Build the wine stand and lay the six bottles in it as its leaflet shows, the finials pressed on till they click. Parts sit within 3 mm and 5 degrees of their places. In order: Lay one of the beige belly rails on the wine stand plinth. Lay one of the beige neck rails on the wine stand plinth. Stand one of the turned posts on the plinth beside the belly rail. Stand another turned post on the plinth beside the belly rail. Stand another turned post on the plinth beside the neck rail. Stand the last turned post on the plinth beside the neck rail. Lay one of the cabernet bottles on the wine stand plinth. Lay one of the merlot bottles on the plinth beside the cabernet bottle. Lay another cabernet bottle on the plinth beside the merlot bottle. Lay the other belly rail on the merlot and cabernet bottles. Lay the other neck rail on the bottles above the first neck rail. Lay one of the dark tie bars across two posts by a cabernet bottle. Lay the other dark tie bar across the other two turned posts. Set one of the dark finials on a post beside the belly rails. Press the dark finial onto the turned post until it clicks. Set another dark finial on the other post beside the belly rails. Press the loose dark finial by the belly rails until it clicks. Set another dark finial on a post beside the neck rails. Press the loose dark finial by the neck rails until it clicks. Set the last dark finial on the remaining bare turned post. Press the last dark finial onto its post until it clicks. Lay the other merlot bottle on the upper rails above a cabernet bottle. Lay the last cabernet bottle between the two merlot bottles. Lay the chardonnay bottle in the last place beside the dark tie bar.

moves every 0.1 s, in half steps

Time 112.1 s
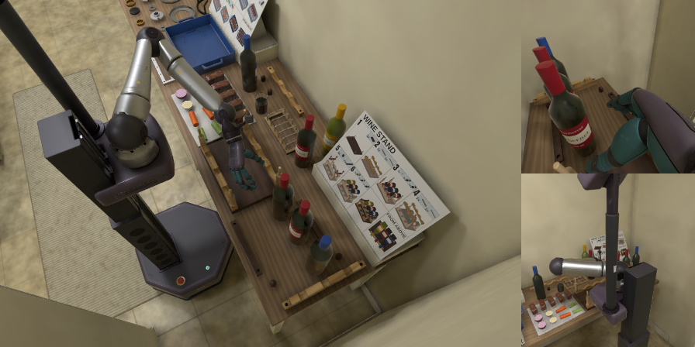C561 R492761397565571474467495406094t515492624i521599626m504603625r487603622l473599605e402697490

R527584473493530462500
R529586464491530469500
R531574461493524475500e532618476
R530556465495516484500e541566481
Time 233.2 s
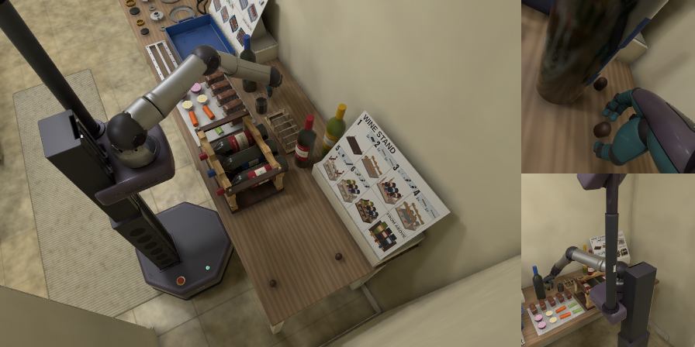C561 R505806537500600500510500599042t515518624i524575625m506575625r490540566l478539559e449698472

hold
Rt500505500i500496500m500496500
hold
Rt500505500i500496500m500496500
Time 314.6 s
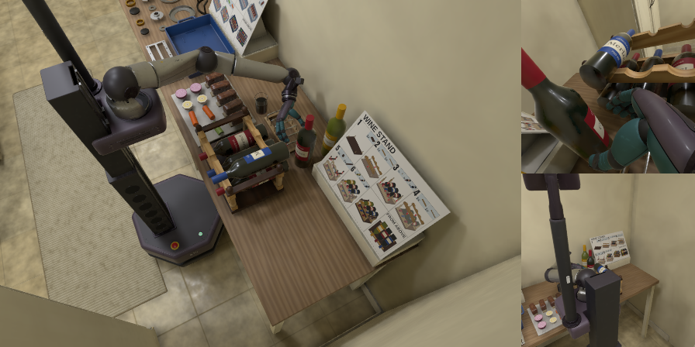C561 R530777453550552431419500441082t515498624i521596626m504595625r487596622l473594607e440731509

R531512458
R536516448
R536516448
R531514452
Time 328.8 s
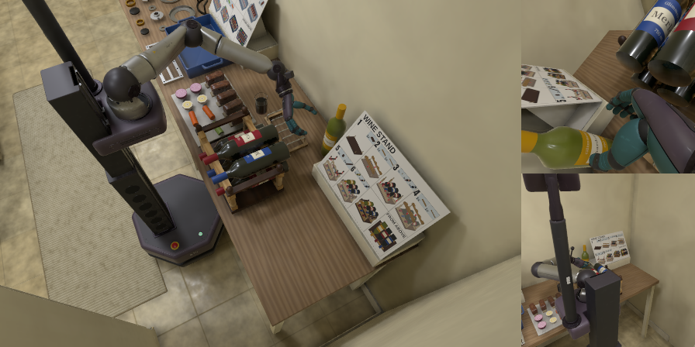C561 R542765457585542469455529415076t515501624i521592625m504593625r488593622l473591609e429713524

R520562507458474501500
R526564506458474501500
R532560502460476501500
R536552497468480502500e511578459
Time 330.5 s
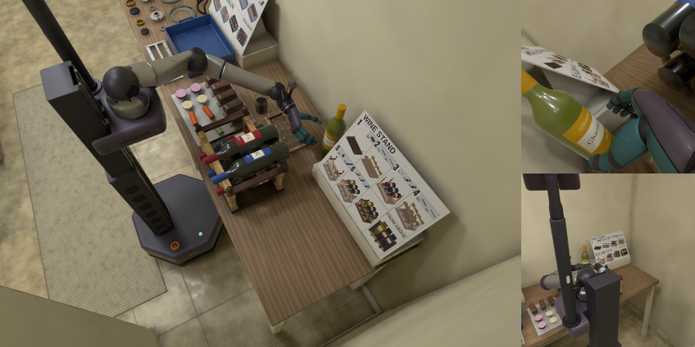C561 R552779458590534474472500404086t515497624i521598625m504597626r488598622l473594607e429738516

R549508481l499509496
R560510478i500502500l499506497
R562510478e555516436
R555508482
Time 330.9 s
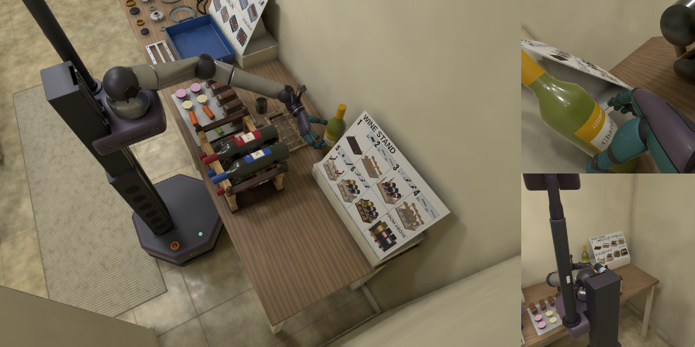C561 R562781455590534474472500404096t515491624i521602626m504603625r488603622l472601604e438739508

R545506483
R535506486
R523504492
hold
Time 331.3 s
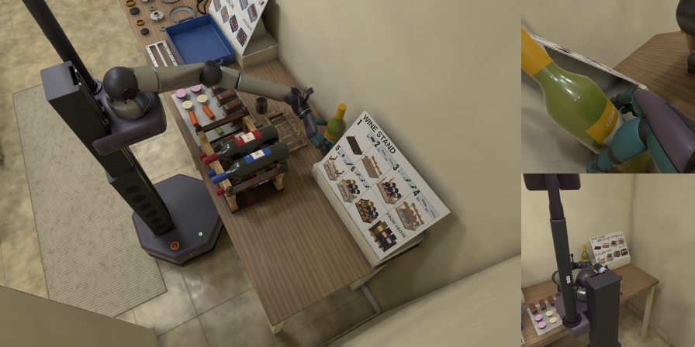C561 R568782453590534474472500404096t515491624i521602626m504603625r488603622l472601604e444740500

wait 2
R498498498
hold
Rt500506500i500498500m500495500r500496500l500495502
hold
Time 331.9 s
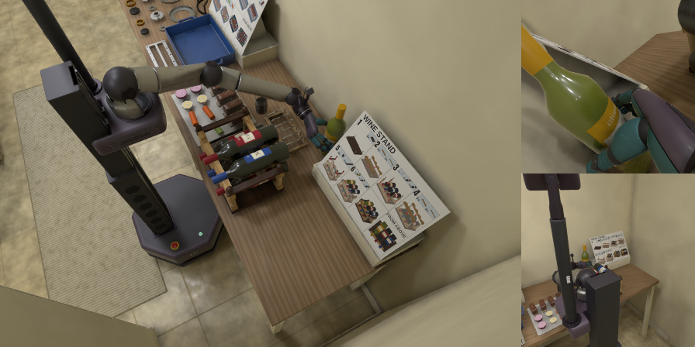C561 R568782453590534474472500404093t515493624i521601626m504601625r488602622l472598605e444740499

Rt500505500i500496500m500495500r500496500l500495502
Rt500505500i500496500m500495500r500496500l500494502
Rt500506500m500495500l500494501
Rt500505500i500497500m500495500r500496500l499497500
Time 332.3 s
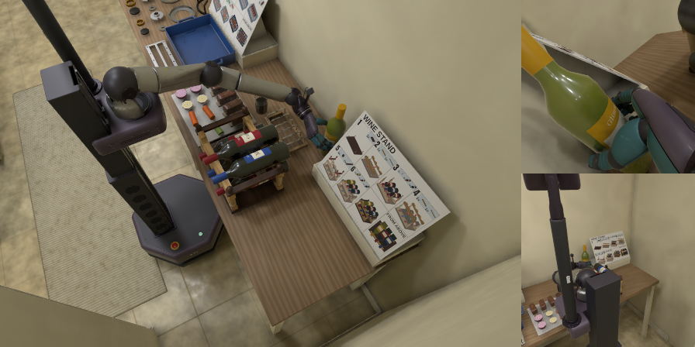C561 R568782453590534474472500404079t515501624i521596626m504594625r488596622l473585610e444740499

Rt500505500i500497500m500495500r500496500l499500499
Rt500505500i500497500m500495500r500496500l499503498
Rt500505500i500497500m500495500r500496500l499503498
Rt500499500i500497500m500495500r500496500l499504498
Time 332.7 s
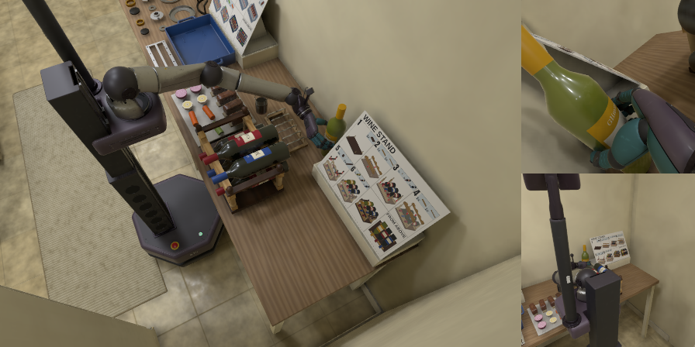C561 R568782453590534474472500404070t515505624i521591626m504589625r488591622l473582611e444740499

Rt500499500i500497500m499500500r500496500l499508498
Ri500497500m500501500r500496500
Ri500497500r500496500
Ri500497500r500496500
Rt500502500i500502500r500501500
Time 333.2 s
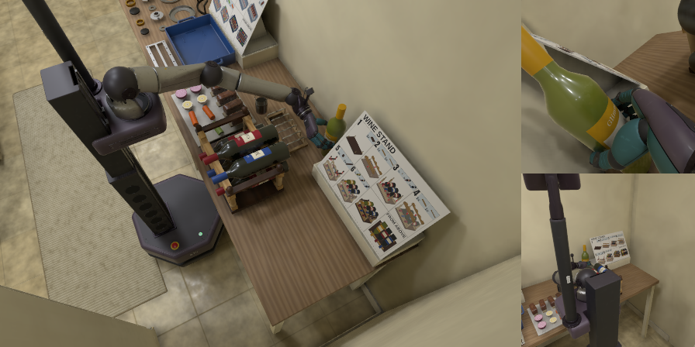C561 R568782453590534474472500404070t515503624i521588626m504589625r488587622l472590609e444740499

Rt501519500i500494500m500495500r500499500
Rt502535496i500485499m500491499r500496500l500499500
Rt503544491i500477498m500487498r500494499l500498501
hold
Rt503544490i499476498m500486498r500493500l500498501
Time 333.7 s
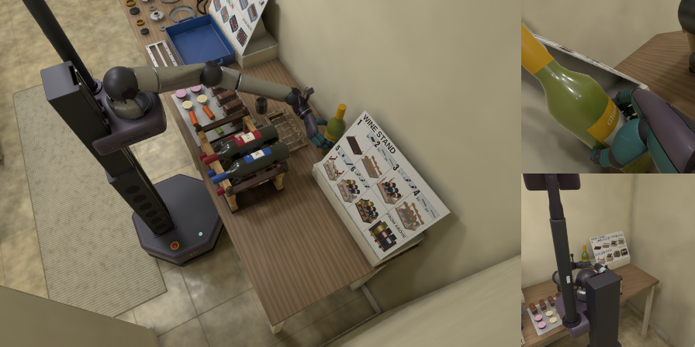C561 R568782453590534474473500404065t515508625i521588626m504588625r488588621l472589609e444740499

Ri499476497l500499500
hold
Rl500501500
hold
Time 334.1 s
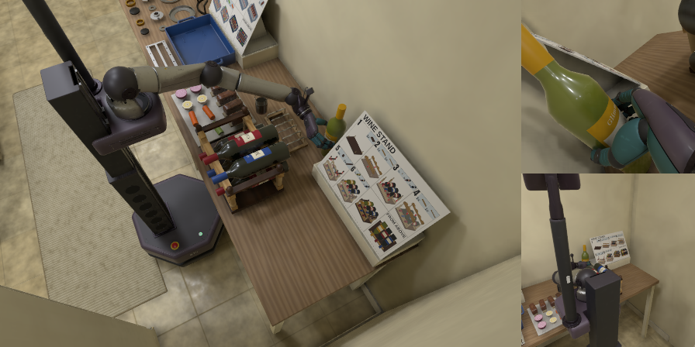C561 R568782453590534474473500404065t515507625i521587626m504588625r488587622l473585610e444740499

R498496498
R498482498e496504502
R496462498e491502511
R486432497506504498500e482490531
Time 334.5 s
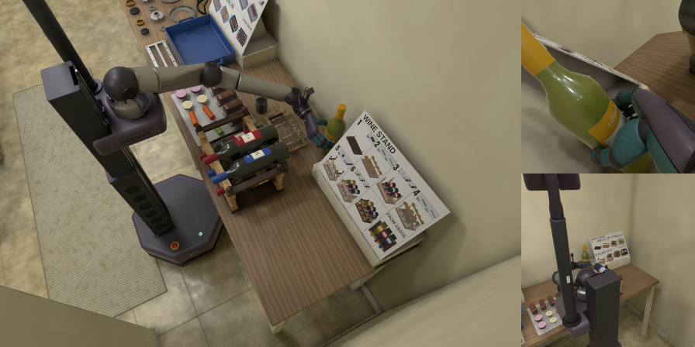C561 R568781453590535474472500404065t513508625i520587625m503588625r487588622l472587610e444741500

R474402500512508499500e475472548
R452388505524514500500e469448566
R435394508534518502500t508544490r501493499
R425406507542520503500
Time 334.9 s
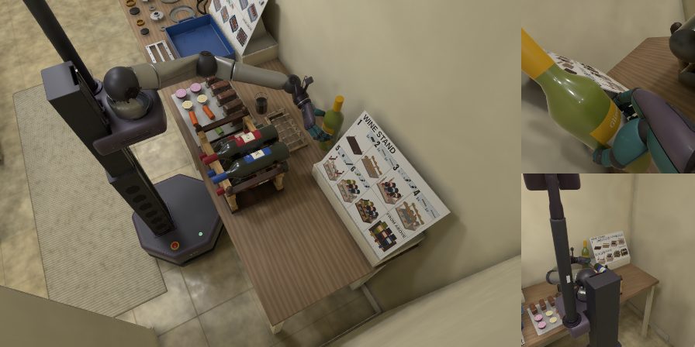C561 R562766453588538472466511407065t511508625i520587625m503588625r487588622l472587610e439734510

R421422507544522503500
R421434505544522503500t508544489
R423440505544522503500
R425444505544524503500
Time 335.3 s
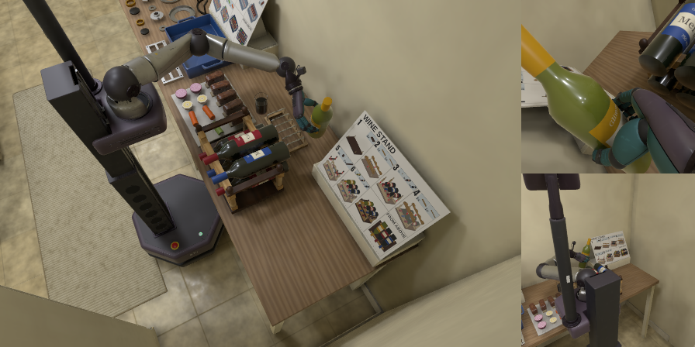C561 R549755454584546472455533417065t513508625i520588625m503589625r487588621l472587610e434716520

R427448505544524501500
R431452505544524501500
R434454503542526501500t506542490m501484498r501492500
R438456504542526503500e492404497
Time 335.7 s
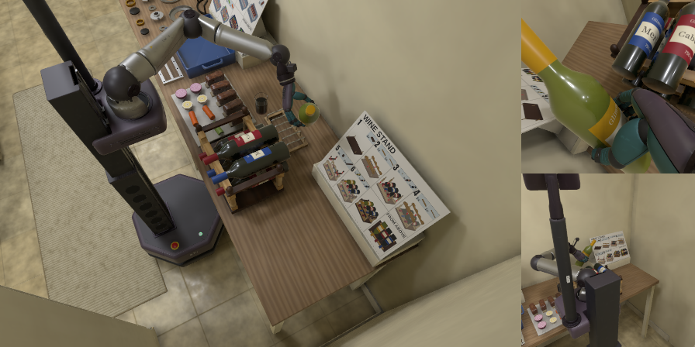C561 R538748455580554474444551435065t515509625i520589625m503589625r487588621l472587610e430700523

R440460504542526503500e493404491
R442462502542526503500e493408487
R442464502542528501500e495418484
R444466502540528501500e493426483
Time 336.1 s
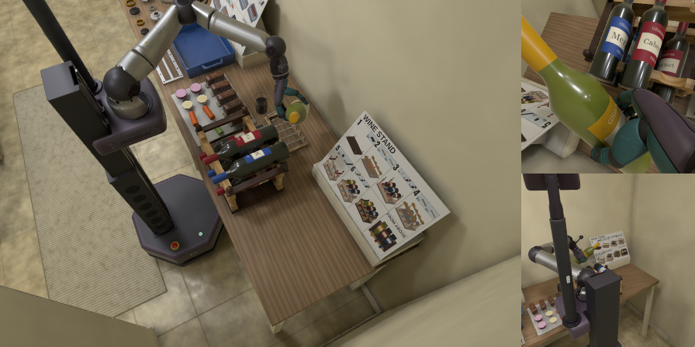C561 R528743456575561476435563458065t516509625i520589625m503589625r487588622l472587610e429685522

R446470502540528501500e493428479
R448472502540528503500t502541490i500473498
R450474502540530501500
R450474501540530503500
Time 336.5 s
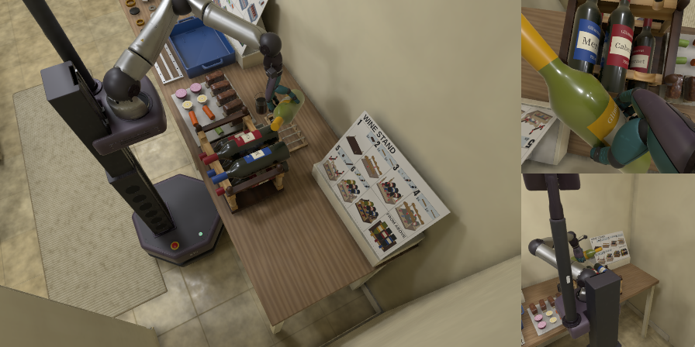C561 R519739457571567478430570485065t517510625i520590625m503590625r487588622l472587610e427673519

R450476501540530503500
R448478500540530503500
R448480500540530505500
R448480500540530505500t500540489
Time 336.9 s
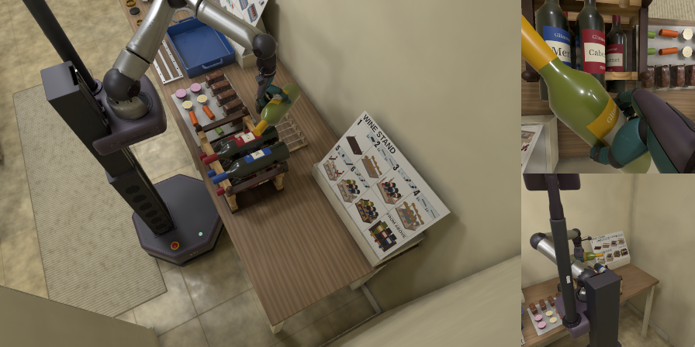C561 R511737457567572482429569513065t517510625i520590625m503590625r487588622l472587610e426664514

R448482498540530507500
R446484498539530509500
R444486498539528509500t499540490i501472497
R444490496537528511500
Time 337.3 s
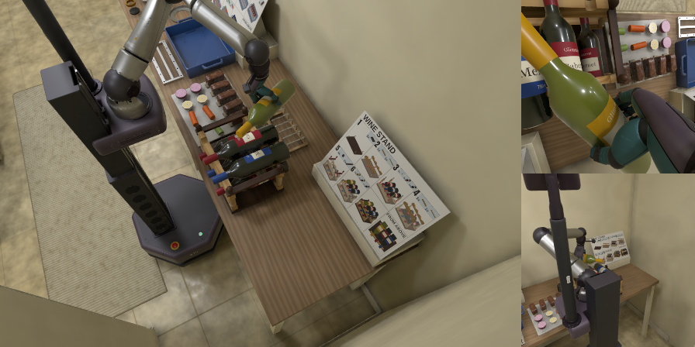C561 R503735457561578488431560540065t517510625i520590626m504590626r487588622l472587610e426656509

R442492496537528513500
R442494494537528517500t498540490
R442496494537528519500
R442498492537528519500
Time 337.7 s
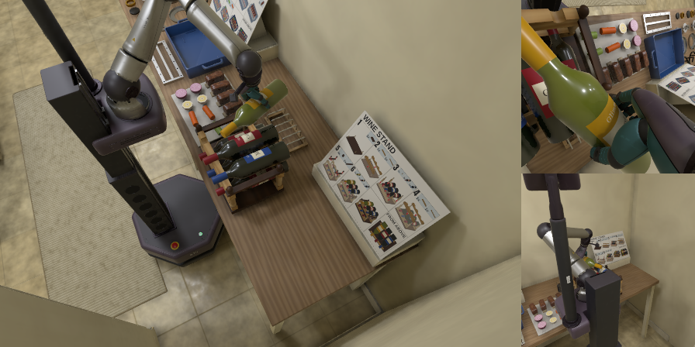C561 R493736457553585496435544562065t517510625i521590626m504590626r488588622l472587610e427650502

R440502492537528521500
R441506490537526523500t497540490m501483497
R441512490536526525500
R441518488536526525500
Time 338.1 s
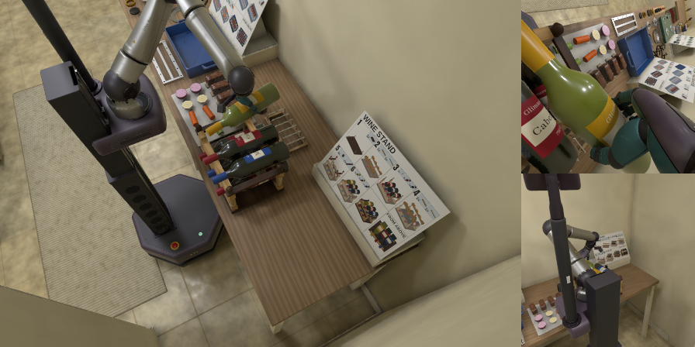C561 R484738456542590507442522578065t517509625i521589626m505589625r488588622l472587610e431648495

R441528488537526523500e549516457
R443548488535524522500e559530456
R449568490531522520500e562532446
R464572493521514514500e552524443
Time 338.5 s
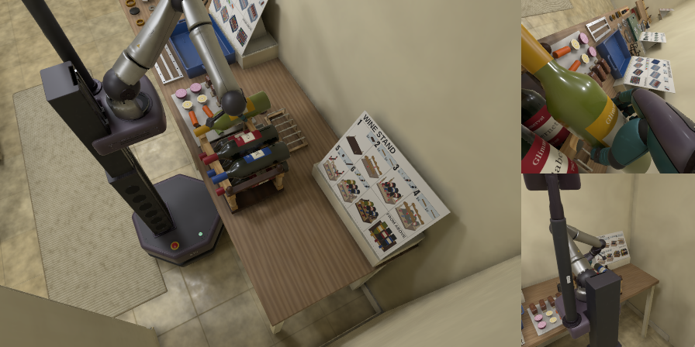C561 R474746455532593519453498588065t516508625i522588626m505589625r488588622l472587610e440651488

R478562496512508507500e537520456
R488536497t497542490i499475498m500485498e522514475
Re511508489
R496500500
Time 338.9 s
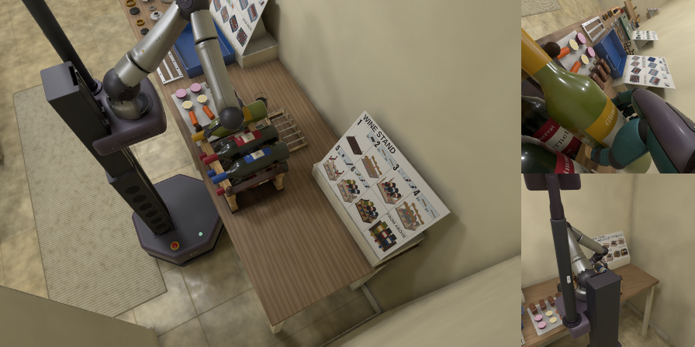C561 R472755455530593523456492589065t515508625i522588626m505588625r488587622l472587610e446654482

hold
hold
hold
R500504500500502504500
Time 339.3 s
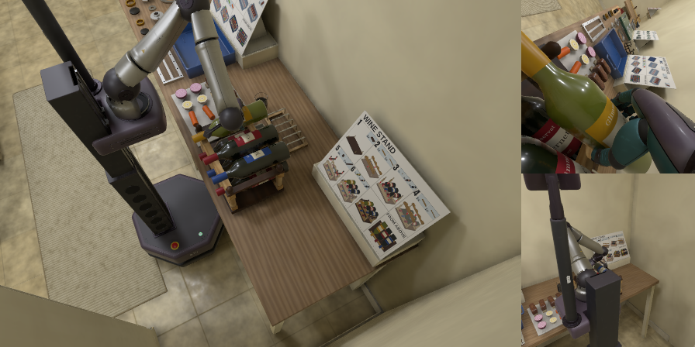C561 R472756455530593523456492589065t514508625i522587626m505588625r488587622l472587610e446654482

R500518500498502506500
R502530500497502508500t500543489m500486498
R500534500498502506500
R498532500
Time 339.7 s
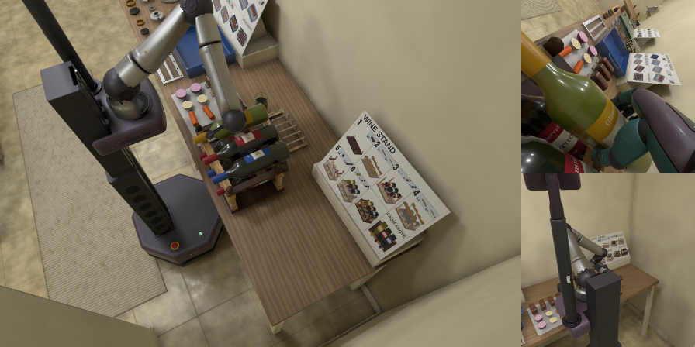C561 R473761455527594521457492590065t514508625i522587626m505588625r488587622l472587610e448658483

R498528500
R498520498
R496514498
R496506498
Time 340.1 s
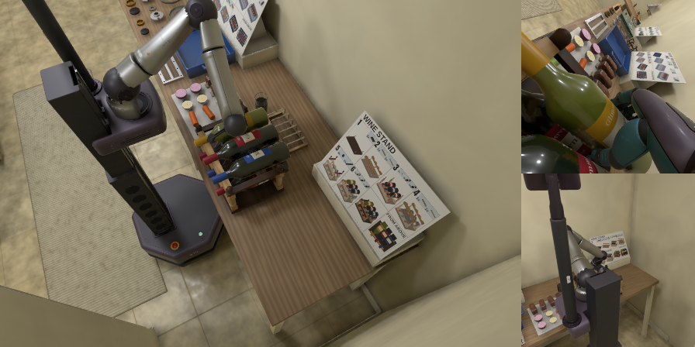C561 R473766455526594521457492590065t514508625i521587626m505588625r488587622l472587610e451661482

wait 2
Rt502543490i499476497
R498502500t501529496i499484499m500491499r500495500
Rt500507500i500496500m500498500r500499500
Rt500499500i500502500m500501500r500502500l500501500
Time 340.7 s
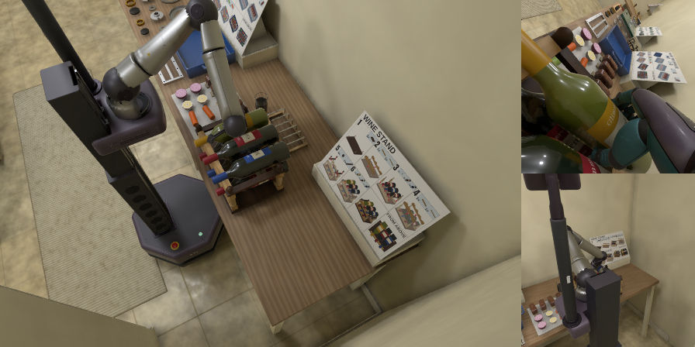C561 R473767455526594521457492590067t514507625i521588626m505589625r488588622l472587610e451662482

R498500498t500497500i500504500m500504500r500504500l500504499
Rt500493499i500507500m500507500r500507500l500506498
Rt501490499i500508500m500507500l500506498
Ri500505500m500501500r500501500l500503499
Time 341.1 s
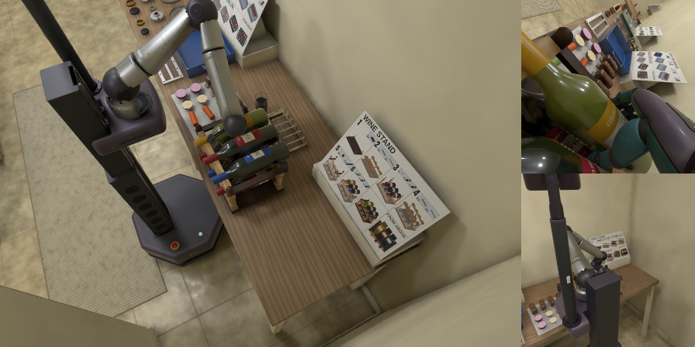C561 R473767455526594521457492590075t514504625i521592626m505596626r488595622l472593608e451662482

Rt502492499i500506499m499497500
Ri500508498
Ri500509498
Rt502492499i500510498
Ri500510498
Rt503491499i500511498
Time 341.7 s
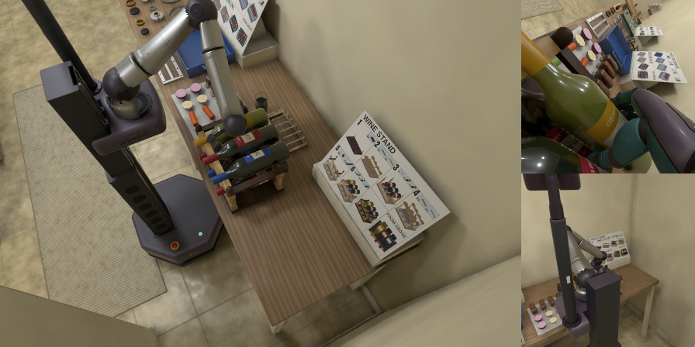C561 R473767455527594521457492590074t514503625i521593626m504593626r488594622l472594608e451662482

Rt503489498i500514497m500502500r499501500l500502499
Rt503488498i500515497
Rt503487498i499516496r500501500
Rt502486498i499517496
Rt503486497i499518495
Rt503486497i500519495
Rt503485497i500520494
Rt503483496i500521493
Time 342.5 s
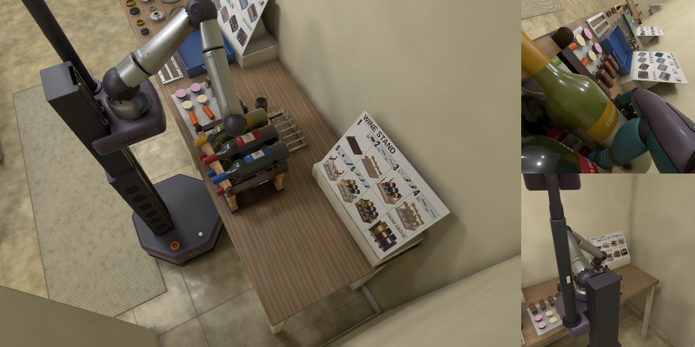C561 R473767455527594520457493590075t515503625i521593628m504595626r488594622l473593608e451662482

Rt503483496i500522492
R498496498t501494499i500509497m500498500r500498500l500501500
R498490498t500497500i500506498m500499500r500499500
R498474498t500512500i500502500m500496500
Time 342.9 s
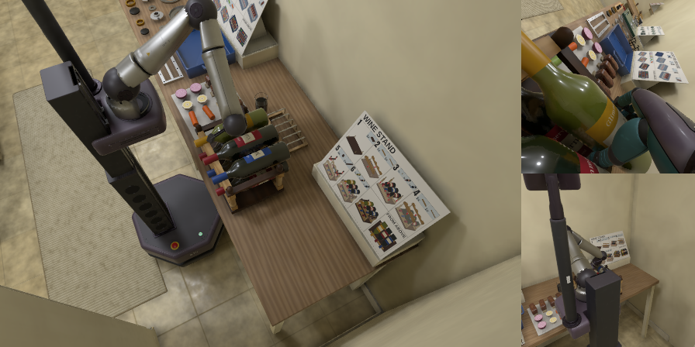C561 R473766455527594520457493590075t515503625i521592628m504593626r488593622l473594607e450661483

R498456498t501530498i500493501m500492500
R498434498t502541493i499483501m500489499
R498412502t502533494i500487501
R494390504t501524494i500488498m500491499r500494500l500495502
